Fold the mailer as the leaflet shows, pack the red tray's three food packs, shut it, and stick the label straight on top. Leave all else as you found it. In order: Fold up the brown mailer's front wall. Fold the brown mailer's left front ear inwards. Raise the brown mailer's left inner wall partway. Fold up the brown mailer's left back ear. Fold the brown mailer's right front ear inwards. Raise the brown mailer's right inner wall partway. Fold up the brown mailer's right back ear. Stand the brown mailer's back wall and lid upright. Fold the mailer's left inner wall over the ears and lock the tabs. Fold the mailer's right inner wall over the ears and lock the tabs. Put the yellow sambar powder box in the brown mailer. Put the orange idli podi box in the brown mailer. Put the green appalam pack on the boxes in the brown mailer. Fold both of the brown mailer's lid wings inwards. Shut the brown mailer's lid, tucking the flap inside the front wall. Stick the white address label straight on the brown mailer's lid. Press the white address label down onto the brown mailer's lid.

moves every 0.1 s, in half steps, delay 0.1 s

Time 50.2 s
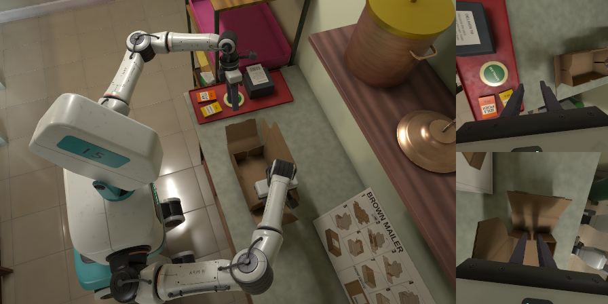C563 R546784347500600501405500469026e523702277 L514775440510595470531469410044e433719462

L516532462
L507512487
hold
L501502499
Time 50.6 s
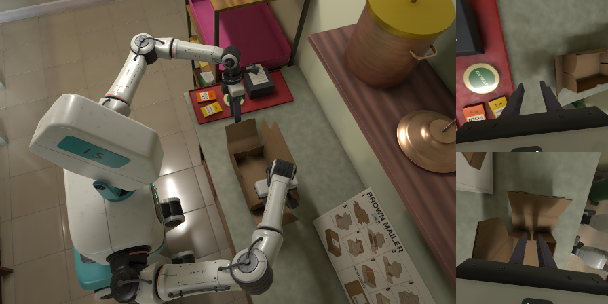C563 R546784347500600501405500469026e523702277 L516784434510595471530469410044e435720461

hold
L504502496497500500500
R503528497 L514500469484500496500
L524498439472500491500
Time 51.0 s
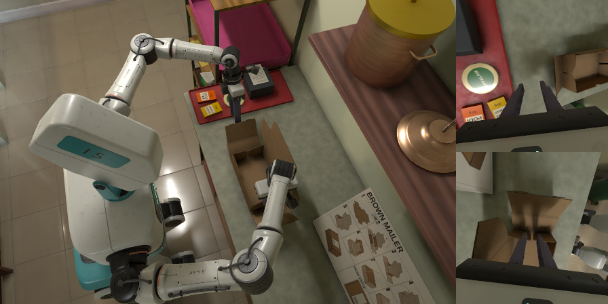C563 R546784347500600501405500469026e523702277 L517783432511594469530467411044e435720461

R501528499 L527496425468500490500
L527494422470500490500
L529496421477500491500e516510496
L529502421483500494500e521504493
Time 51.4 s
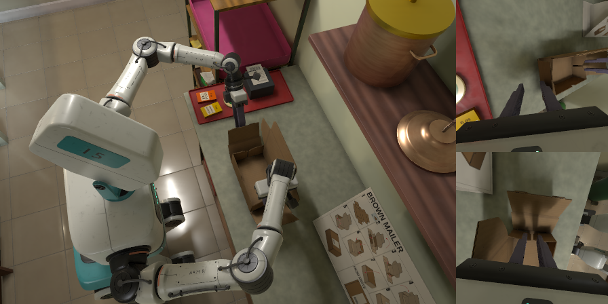C563 R546784347500600501405500470026e523703277 L522782416517584449527446420044e436724461

L529508424
L527514428497500500500
L523516438
L519518451503500500500
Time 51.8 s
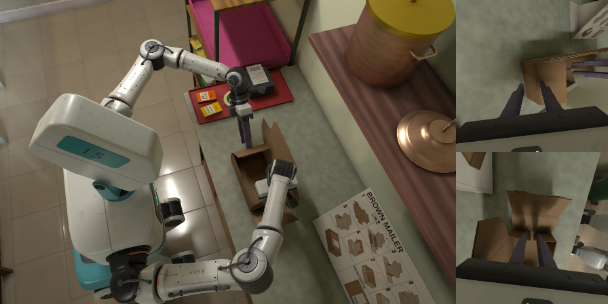C563 R546784347500600501405500470027e523702277 L528783401519581445526442423043e442725459

R497530497 L510522462516498499500
L502528470530498499500
R493530496 L496534476538496499500
L492544474541496499500e533464479
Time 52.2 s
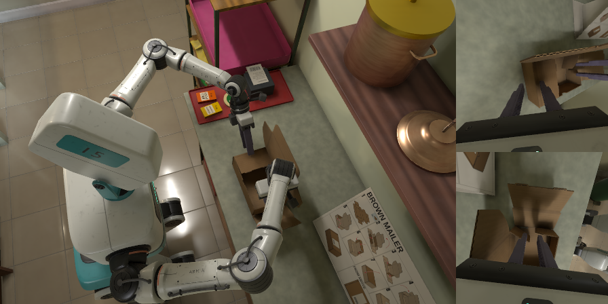C563 R547784347502600501404502470028e523702277 L529784397522588458527453416042e446722457

R492530497 L489556474544496499500e543466472
L486570483545496500500e548470466
R506504500500500503500 L506506500499500501500e499502501
hold
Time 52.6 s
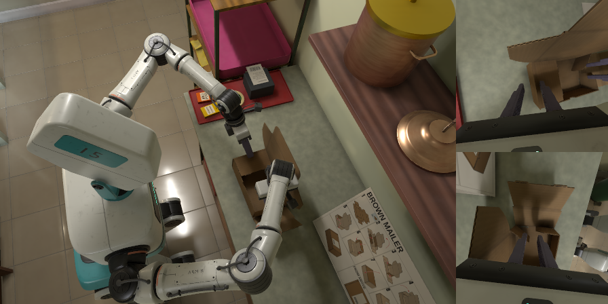C563 R548784347503600501404503471028e523702277 L528782395530594482528473408043e450712454

hold
hold
R497510503 L499510504
R497510503499500501503
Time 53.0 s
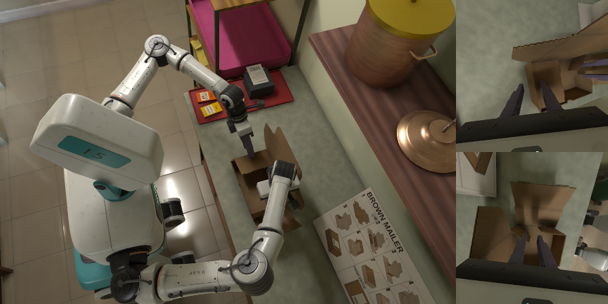C563 R549783346502600501404503471027e522702276 L529782395528592473528466410044e449715455

R497498500497494506500
R494482497496488510536
R492478483497490508500
R490488465 L499510504
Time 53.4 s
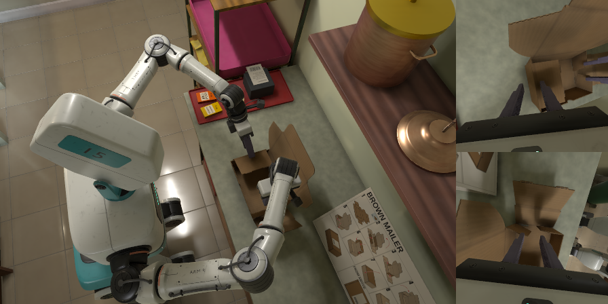C563 R548781346498600499406498466052e522702278 L529782395528592473528465410044e449715455

R493502467
R499512484
R500522497
R501532499
